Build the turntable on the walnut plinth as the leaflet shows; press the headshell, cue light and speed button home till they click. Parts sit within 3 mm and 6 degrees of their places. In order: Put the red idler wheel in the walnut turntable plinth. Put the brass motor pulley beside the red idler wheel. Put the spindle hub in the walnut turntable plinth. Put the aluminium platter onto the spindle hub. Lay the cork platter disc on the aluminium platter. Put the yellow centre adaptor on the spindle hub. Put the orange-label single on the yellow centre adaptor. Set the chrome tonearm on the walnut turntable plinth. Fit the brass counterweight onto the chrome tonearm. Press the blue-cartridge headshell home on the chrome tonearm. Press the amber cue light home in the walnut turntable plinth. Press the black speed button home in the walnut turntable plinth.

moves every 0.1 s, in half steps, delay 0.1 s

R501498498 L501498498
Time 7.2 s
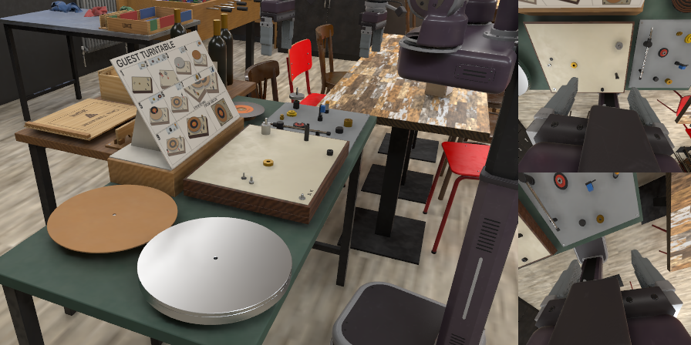C527 R593587635499600500554500584094e612465618 L514572570500600500554500584094e554466540

B503503503
B511512511
B521524522
B530534531
B534539536
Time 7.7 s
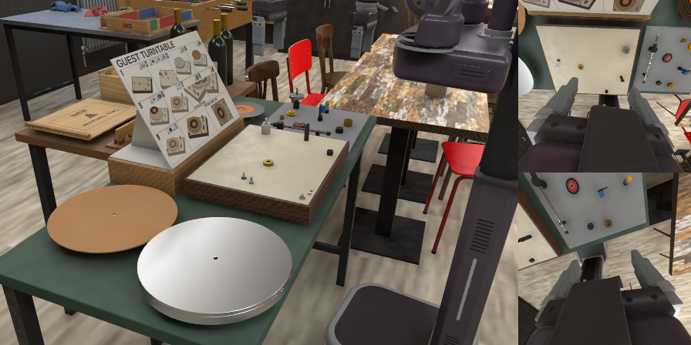C527 R582587631499600500550501586094e603465616 L506571563499600500550501586094e547466535

R491500497 B536542538
B535540536
B529534531
B522525523
B511513512
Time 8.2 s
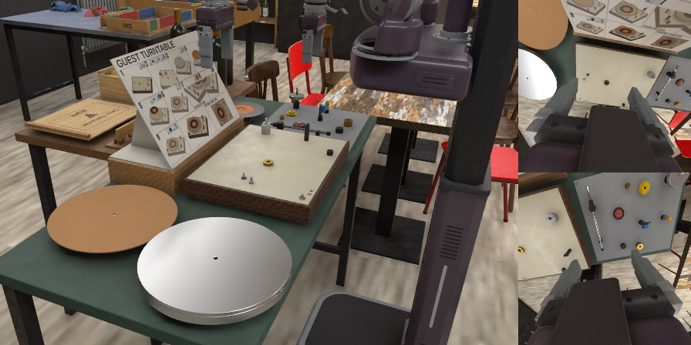C527 R542587614500600500539500592094e567465602 L475572536500600501539500592094e523466515

hold
hold
hold
hold
hold
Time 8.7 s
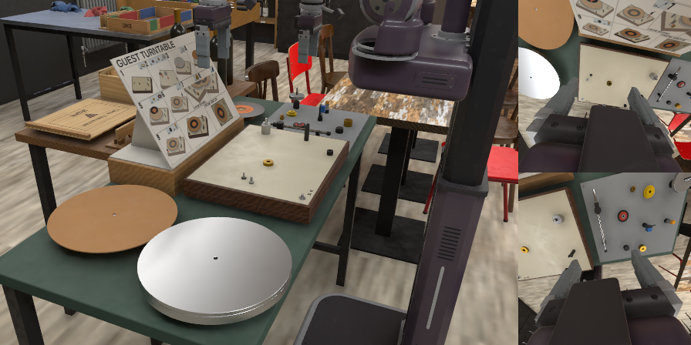C527 R540587613499600500538500593094e562465600 L475571535499600500538500593094e519466511

hold
hold
hold
hold
R502502501500500500468 L503500497
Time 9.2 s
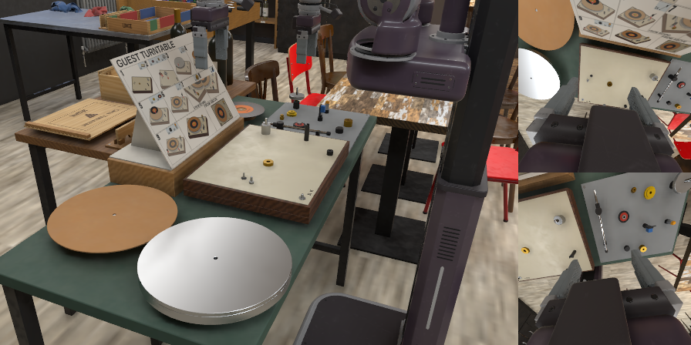C527 R540587613499600500538500593094e561465600 L474572534499600500538500593094e519466511

R500522508 L502508479500496500500
R500544515 L503516455500490500500
R501566525 L504524432500484500500
R502584533 L508530414500480500500
R503594537 L510534407500478500500
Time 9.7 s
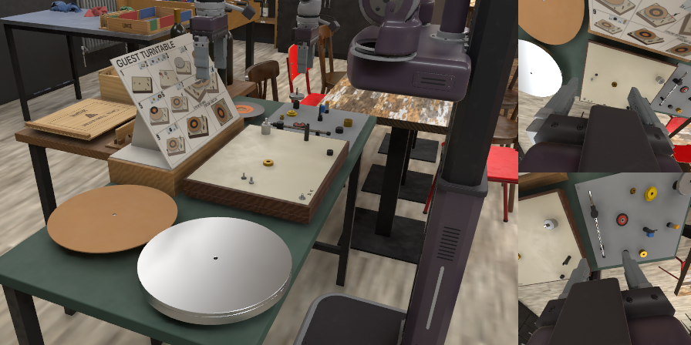C527 R539599617500600500538500593062e556472606 L474576523500600500529500596094e518466508

R503592537 L510536407500478500500
R505592536 L509536405498478501500
R502592535 L509534405498478501500
R502592535e496592535 L510534403498478501500e486510473
R502586535501500504500 L508536403498478501500
